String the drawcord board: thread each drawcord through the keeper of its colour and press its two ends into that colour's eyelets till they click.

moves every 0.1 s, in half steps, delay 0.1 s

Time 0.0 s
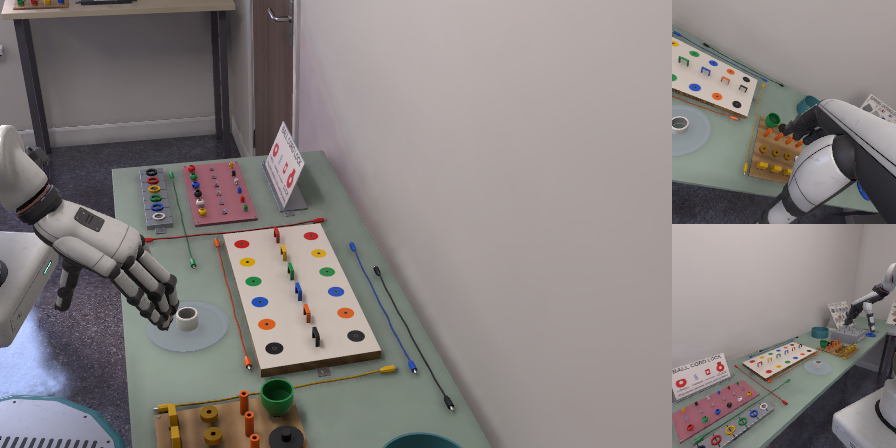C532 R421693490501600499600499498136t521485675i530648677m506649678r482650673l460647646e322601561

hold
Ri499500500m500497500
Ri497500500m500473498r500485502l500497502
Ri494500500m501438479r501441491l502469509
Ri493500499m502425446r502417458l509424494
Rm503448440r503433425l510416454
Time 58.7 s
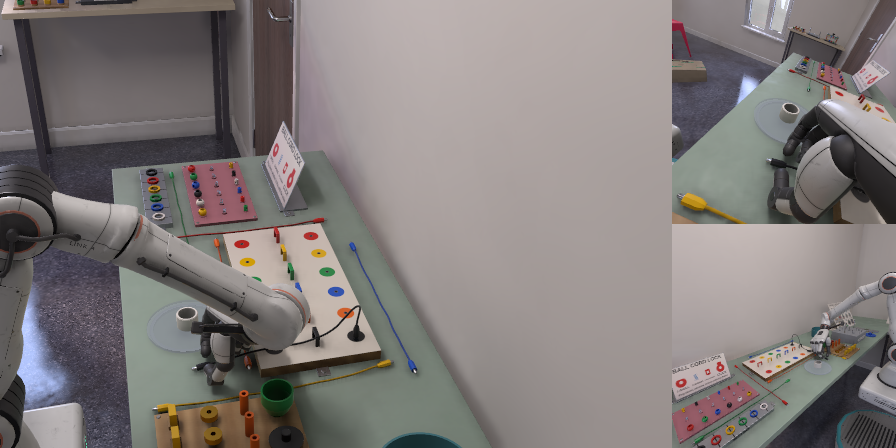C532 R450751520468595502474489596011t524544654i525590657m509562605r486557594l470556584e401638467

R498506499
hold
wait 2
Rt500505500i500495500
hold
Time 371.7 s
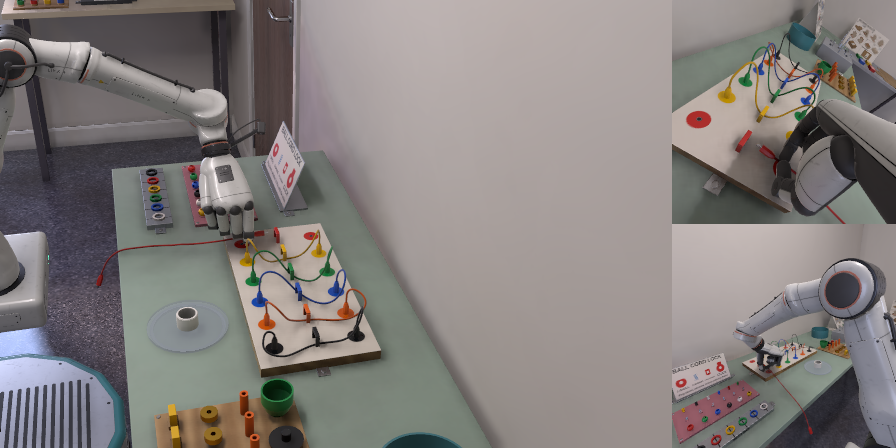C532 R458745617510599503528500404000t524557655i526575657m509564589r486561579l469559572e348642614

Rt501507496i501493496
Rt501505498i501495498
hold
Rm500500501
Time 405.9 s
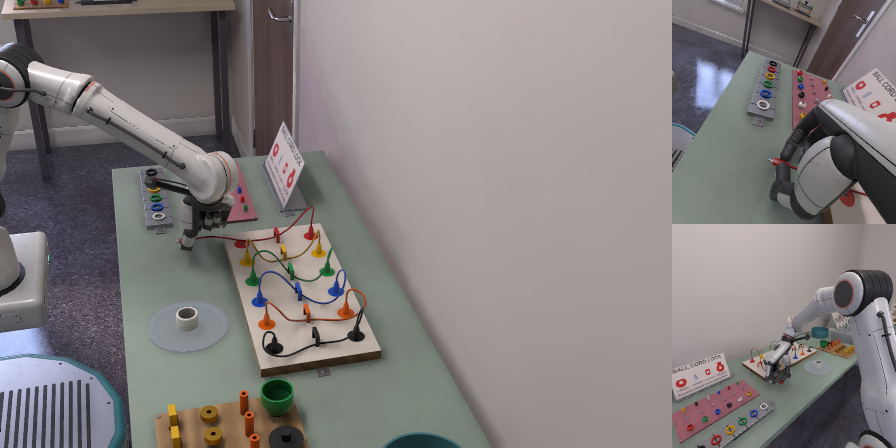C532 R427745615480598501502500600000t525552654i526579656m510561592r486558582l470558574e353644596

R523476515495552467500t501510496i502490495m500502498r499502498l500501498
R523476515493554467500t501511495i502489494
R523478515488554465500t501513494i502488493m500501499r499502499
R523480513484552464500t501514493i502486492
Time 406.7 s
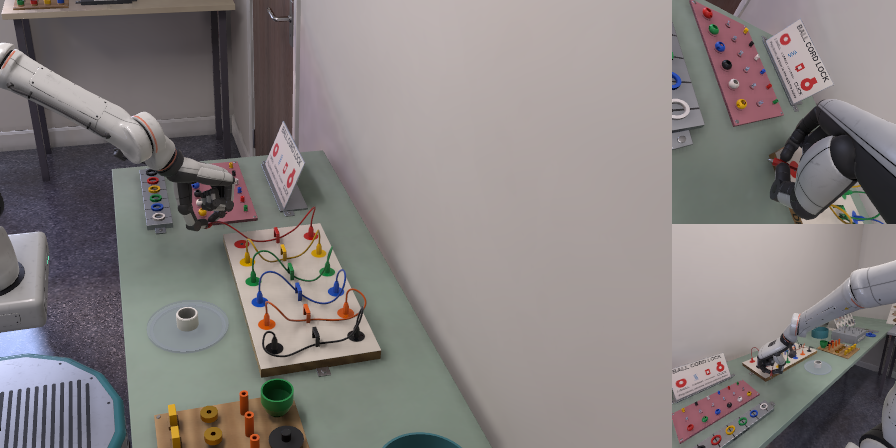C532 R440738619521596483568498573000t525552655i527579657m510564589r485561580l469559572e313634602

R514494502486518483500
R510496501491512487500
R508500500492508491500
R506500500492508491500t501513493i502487492r500501499
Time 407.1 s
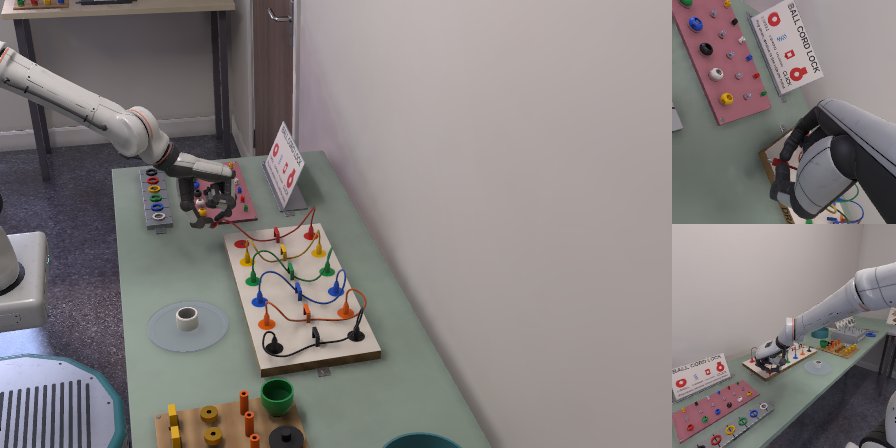C532 R442737618527593474575497566000t525553655i527579657m510564589r485561580l469559572e310634602

R506500500492508491500t501514493i502486492
R507498498492506493500t501513494i502487493
R506498500494506494500t501514493i502486492
R504498499495504494500t501513493i502487492
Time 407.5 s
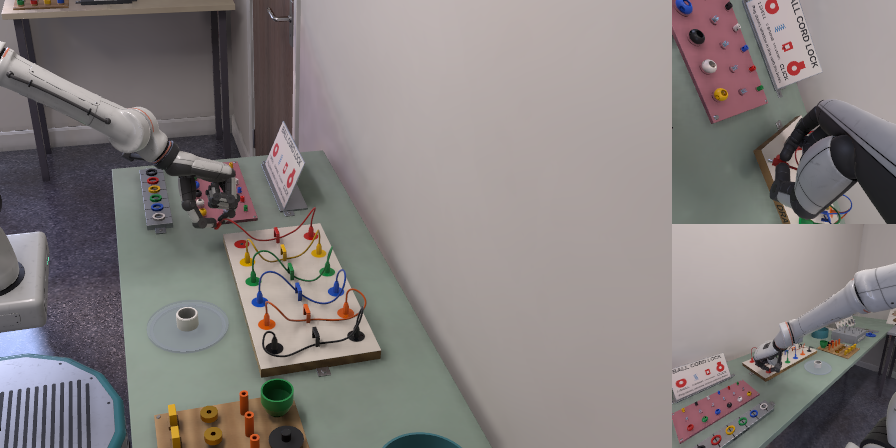C532 R445737618530589466579497562000t525552655i526579657m510564589r486561579l469559572e310634602

R504500499495504496500t501509496i501491495m500501499
R504500499495504496500t501507496i502493496
R502500499497504497500i501493496
R502500499497504497500
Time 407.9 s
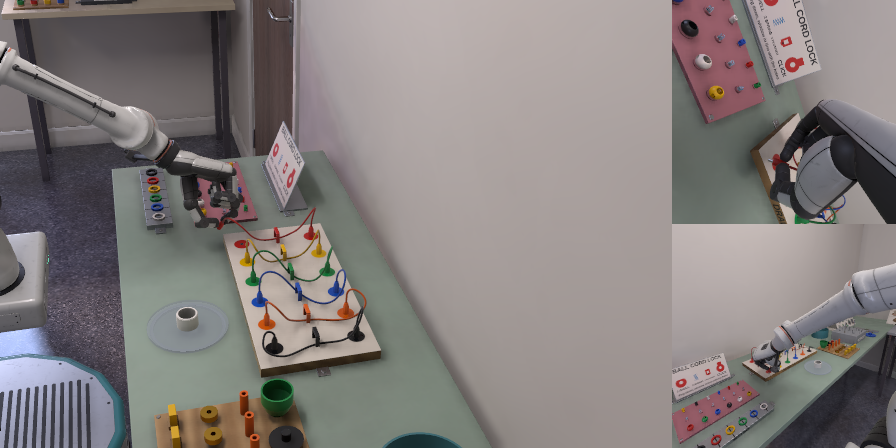C532 R446737618531587463580496559000t525552655i526579657m509565588r486561579l469559572e310634602

R502500499497504497500t501507497
R502498499497504497500
R502498499495504496500
R504500499495504496500
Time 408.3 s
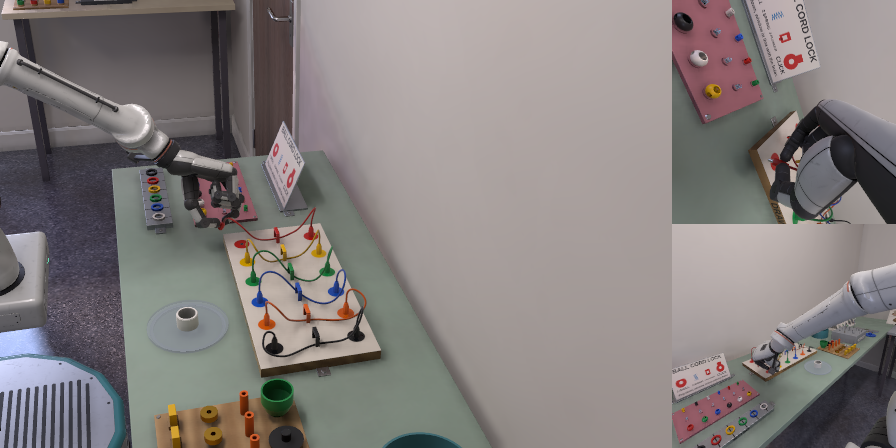C532 R446736618532585459582496557000t525552655i526578657m510565588r486561579l469559572e311634602

R505500497495504496500
R505500497493504496500
R505500497493504496500
R507500498492506493500
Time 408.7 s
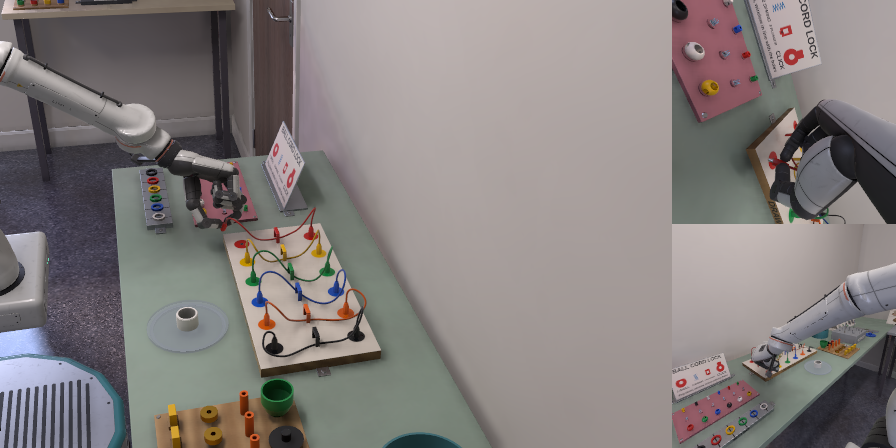C532 R448737617533583455584497555000t525552655i526578657m510565588r486561579l469559572e312634602

R511500497490508493500
R511500497488508492500t501508496m500499501
R511500497488508492500t501509495i502491495
R511500497488508492500t501511495i502490495
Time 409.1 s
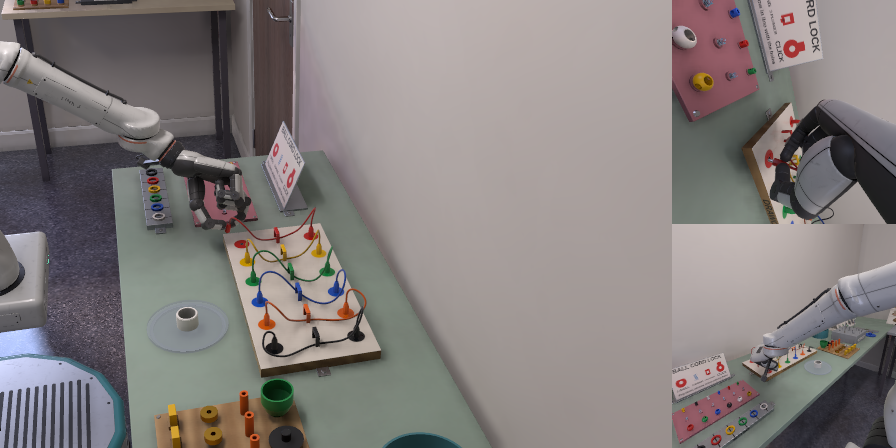C532 R450737616534577446587496549000t525552655i526578657m510564589r486561579l469559572e316634603

R513502498486510492500t501510495i502491495
R518504497481514488500t501508496i502492496m500501499
R520504496477516487500i501493496
R522504496476516489500t501509496i501491495
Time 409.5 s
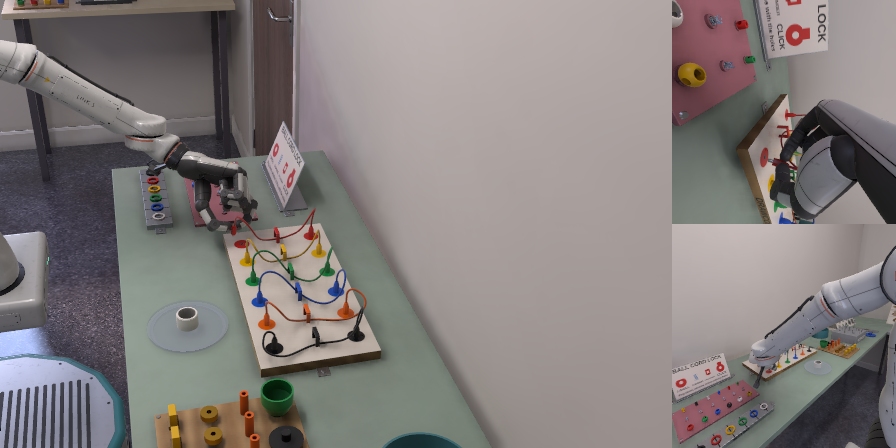C532 R454737615534566433591495541000t525552655i527578657m510564588r486561579l469559572e325635607

R518508497480512492500t501511495i501490494
R509512499487506494500t501512494i502488493m500499501
R501510498495502496500t502514493i503487492
R499506498t501510495i502491495
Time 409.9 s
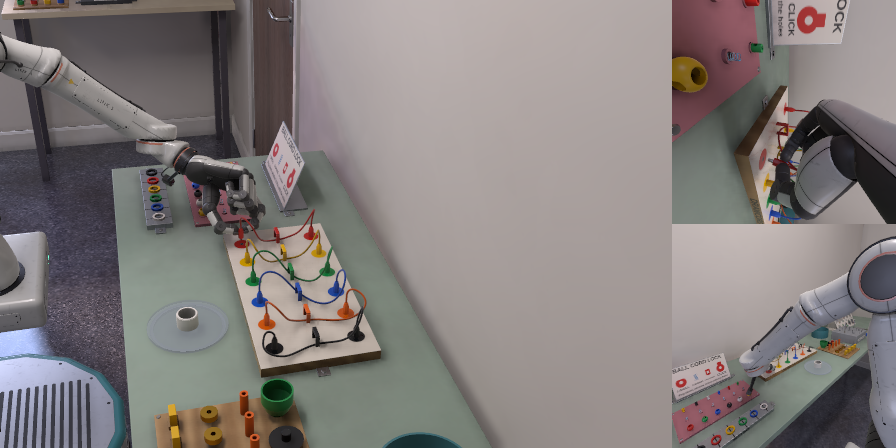C532 R457739614532557425593494535000t525552655i526578657m510564589r486561579l469559572e333637612

Rt501507497i502493497m500501499
hold
Ri501493496
Rm500500501
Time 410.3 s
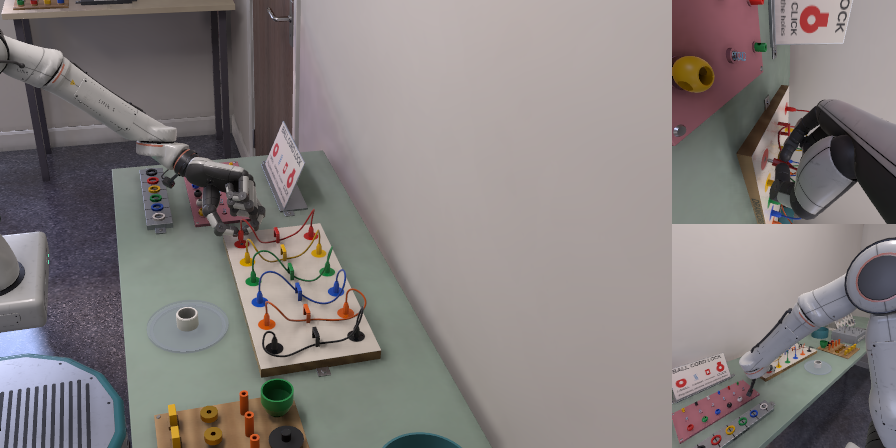C532 R457739614532557425593494535000t525552655i527578657m510565588r486561579l469559572e333637612

R498502499
R498504499
R498504499
R501504498
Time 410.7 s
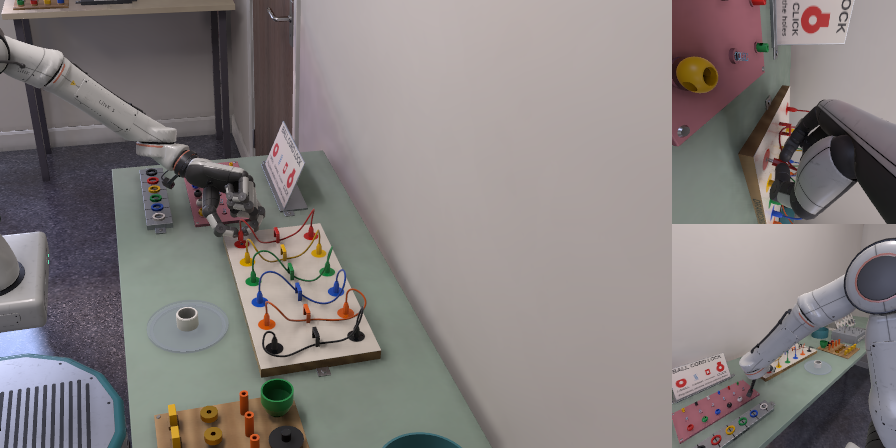C532 R457740614532557425593494535000t525552655i526578657m509565589r486561579l469559572e333637612

R504504495
R504502493
R504502493
R504502495
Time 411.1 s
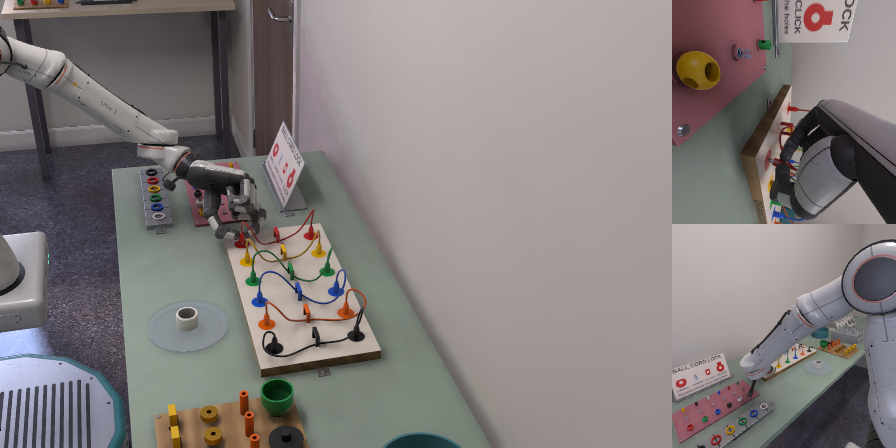C532 R458741613532557425593495535000t525552655i526578657m509565589r486561579l469559572e334637612

R504502495
Rt501508496
R501500498t501510495i501492495
R498500501t502509496i501493496
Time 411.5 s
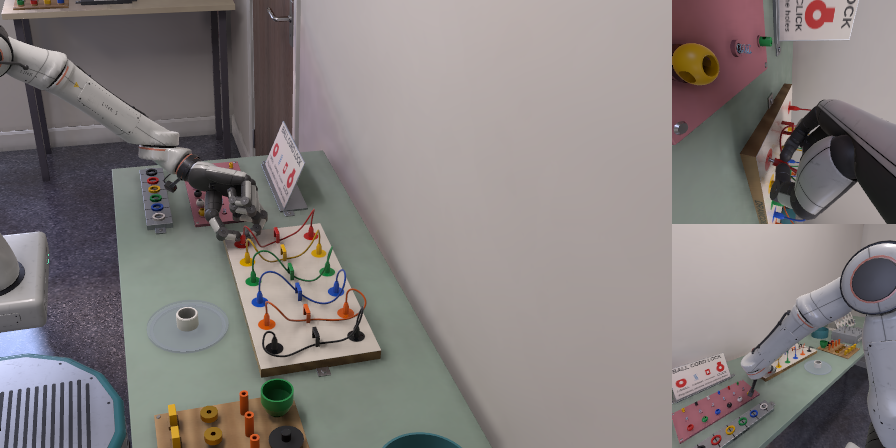C532 R458741613532557425593495535000t524552655i526578657m509565589r486561579l469559572e335637612

R495500503t502507497i501494497
R494500505t502508496i501493496
R494502505t502510495i502491495
Rt502511495i502490495
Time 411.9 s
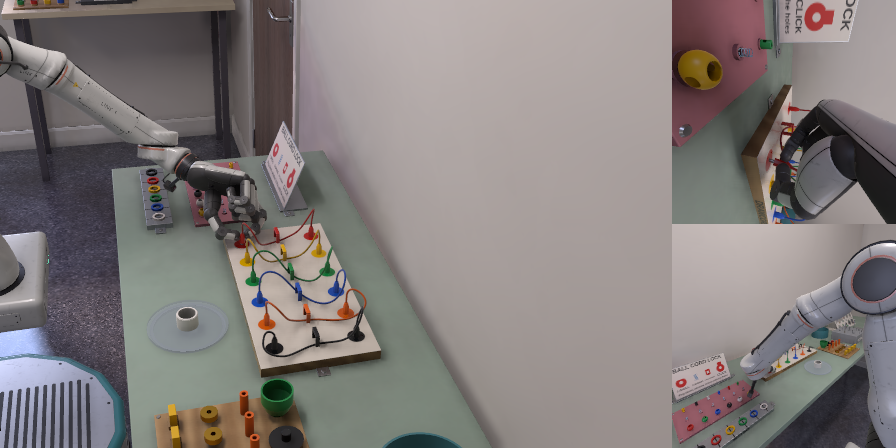C532 R457741613532557425593494535000t524552655i526578657m510565589r486561579l469559572e334637612

Rt502513494i502489494
Rt502514493i502487493
Rt503515492i503486491
R498500499
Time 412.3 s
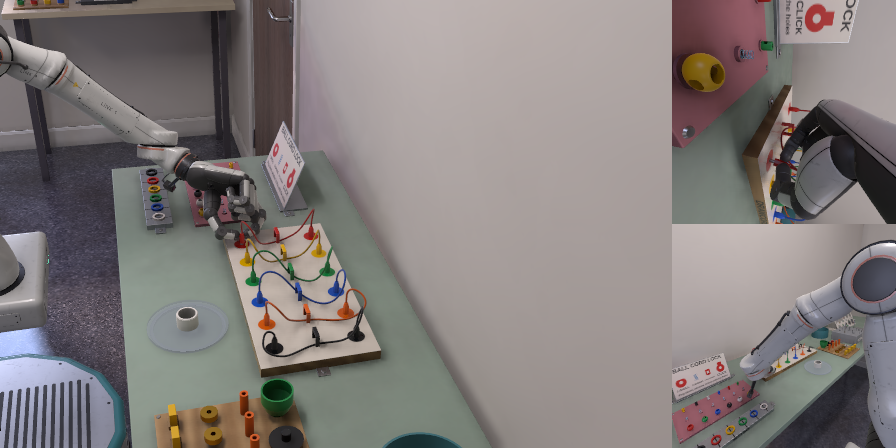C532 R457742614532557425593494535000t524552655i526578657m510565589r486561579l469559572e334637612

R496498499
R496494501i503486492
R498490501t502514493i502488493
R496488501t501509496i501492496m500500499
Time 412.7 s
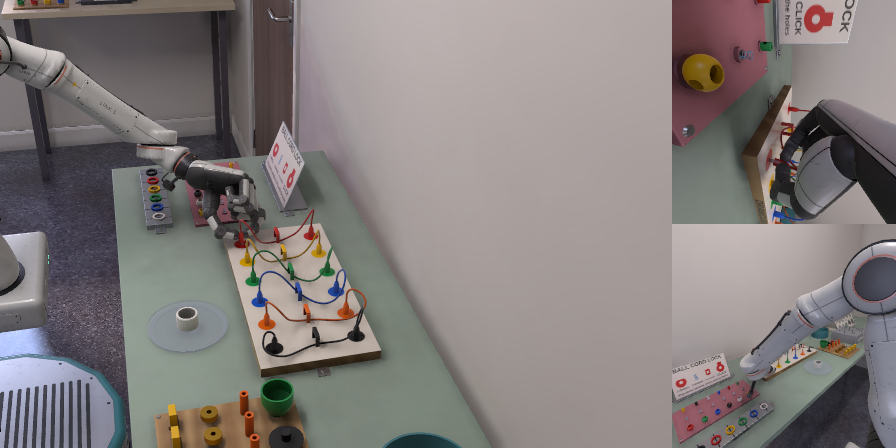C532 R457741614532557425593494535000t525552655i526578657m510565589r486561579l469559572e334637612

R496490501t501508496i501493496
Rt501507497i501494497
hold
hold
R498500501
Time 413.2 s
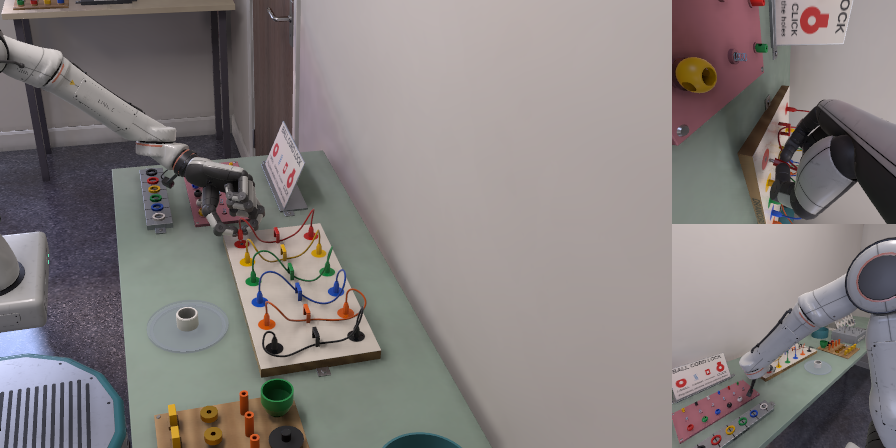C532 R456739614532557425593494535000t525552655i526578657m510565588r486561579l469559572e333637612

R495502503
R496504501
R499504498
R501504496
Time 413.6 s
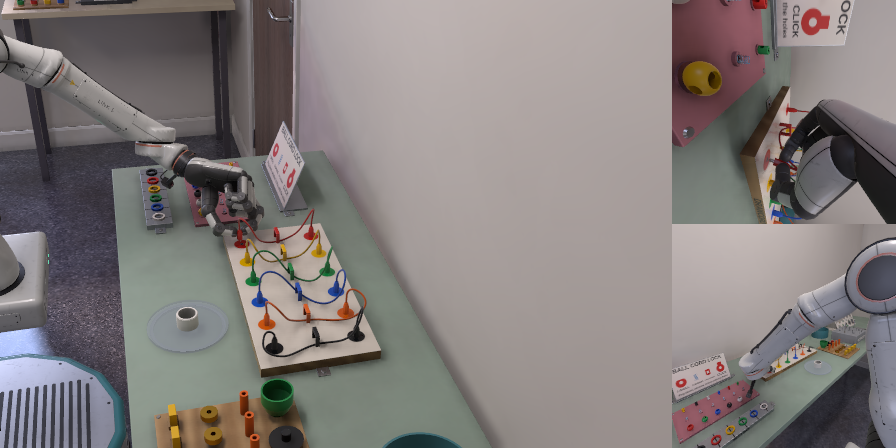C532 R456740615532557425593494535000t525552655i526578657m510565588r486561579l469559572e333637612

R504502495
R504502495
R504502495
R504502495
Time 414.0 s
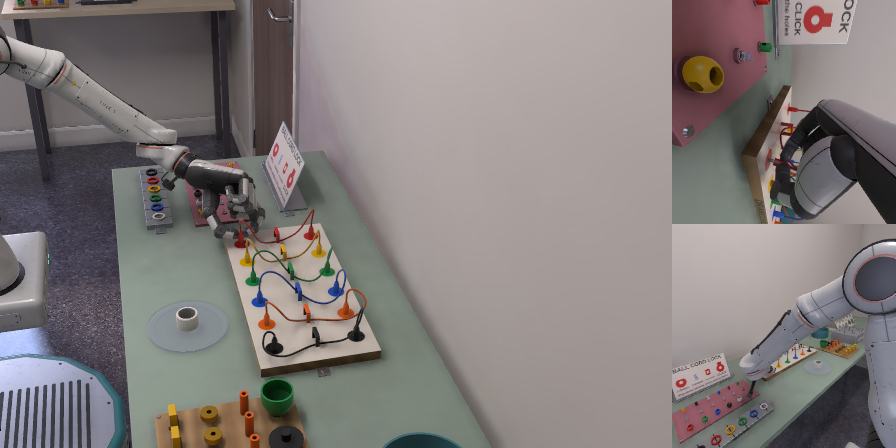C532 R457741614532557425593494535000t525552655i526579657m510565588r486561579l469559572e334637612

R504502495
R501500498
R496500501t502508496i501493496m500500501
R493500504t502507496
